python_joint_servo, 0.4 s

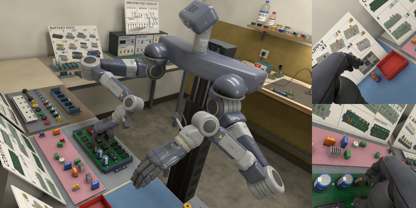R joints 24 85 -104 116 49 -104 127, 414 -109 66, 3 -2 -100, 83 -56 3, 23, tips 15 21 125, 15 74 125, 6 43 74, -10 40 66, -21 39 59. L joints 73 62 -65 128 56 -83 27, 439 236 191, 19 -4 -98, -96 20 -20, 96, tips 15 12 123, 21 -106 124, 4 -106 125, -13 -107 122, -28 -104 102. Torso joints 560. Base. Camera 832 599 741, -62 -62 -48, -75 64 14
right.servo_j([0.415, 1.487, -1.819, 2.030, 0.850, -1.811, 2.223])
right.gripper.move(0.023)
right.move_thumb(0.015, 0.021, 0.125)
right.move_index(0.015, 0.074, 0.125)
right.move_middle(0.006, 0.043, 0.074)
right.move_ring(-0.010, 0.040, 0.066)
right.move_little(-0.021, 0.039, 0.059)
left.servo_j([1.281, 1.089, -1.129, 2.235, 0.978, -1.454, 0.471])
left.gripper.move(0.096)
left.move_thumb(0.015, 0.012, 0.123)
left.move_index(0.021, -0.106, 0.124)
left.move_middle(0.004, -0.106, 0.125)
left.move_ring(-0.013, -0.107, 0.122)
left.move_little(-0.028, -0.104, 0.102)
torso.move(0.560)
base.move(0.000, 0.000, 0.000)

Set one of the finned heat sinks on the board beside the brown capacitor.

right.servo_j([0.320, 1.576, -1.752, 1.840, 0.932, -1.655, 1.976])
right.gripper.move(0.013)
right.move_thumb(0.015, 0.030, 0.123)
right.move_index(0.016, 0.066, 0.124)
left.servo_j([1.282, 1.091, -1.126, 2.238, 0.981, -1.456, 0.472])
